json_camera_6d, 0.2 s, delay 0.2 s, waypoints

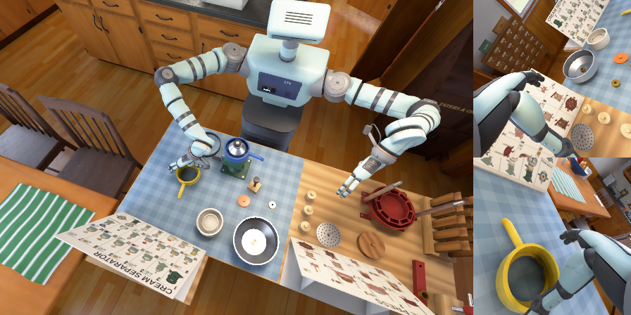R -231 56 977, -3 47 88, -98 15 -12, 81, tips 13 -29 90, 18 108 92, 4 109 92. L 367 74 687, -3 47 88, 68 -63 36, 81, tips 13 30 90, 18 -108 91, 4 -109 93. Base. Camera 970, 3 -47 -88
{"right": {"position": [-0.231, 0.056, 0.977], "rotation": [0.188, 0.870, -0.456, -0.982, 0.150, -0.119], "gripper": 0.081, "thumb": [0.013, -0.029, 0.090], "index": [0.018, 0.108, 0.092], "middle": [0.004, 0.109, 0.092]}, "left": {"position": [0.367, 0.074, 0.687], "rotation": [-0.729, -0.615, 0.300, 0.684, -0.634, 0.360], "gripper": 0.081, "thumb": [0.013, 0.030, 0.090], "index": [0.018, -0.108, 0.091], "middle": [0.004, -0.109, 0.093]}, "base": [0.000, 0.000, 0.000]}

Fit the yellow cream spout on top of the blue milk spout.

{"right": {"position": [-0.232, 0.068, 0.999], "rotation": [0.189, 0.870, -0.456, -0.981, 0.151, -0.119], "gripper": 0.080, "thumb": [0.013, -0.030, 0.091], "index": [0.017, 0.108, 0.092], "middle": [0.004, 0.109, 0.092]}, "left": {"position": [0.367, 0.073, 0.687], "rotation": [-0.724, -0.620, 0.303, 0.689, -0.629, 0.361], "gripper": 0.081, "thumb": [0.013, 0.030, 0.090], "index": [0.018, -0.109, 0.091], "middle": [0.004, -0.109, 0.093]}, "base": [0.000, 0.000, 0.000]}
